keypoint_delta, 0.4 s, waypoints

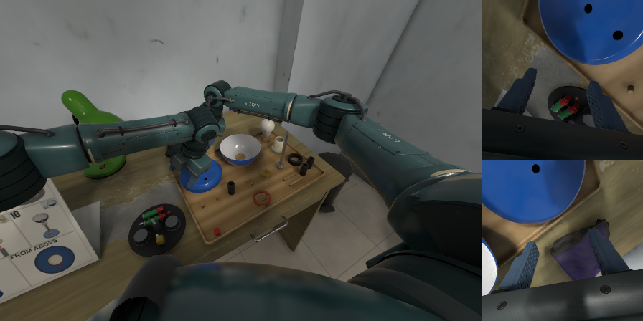R -149 412 495, -42 90 9, -88 -39 -27, 64. L -175 415 356, -43 90 8, 73 40 -56, 64. Base. Head -22 45. Camera 501, 0 71 71, 100 0 0

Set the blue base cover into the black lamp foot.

R500539500497499500498498499 L499536500499499503499499502
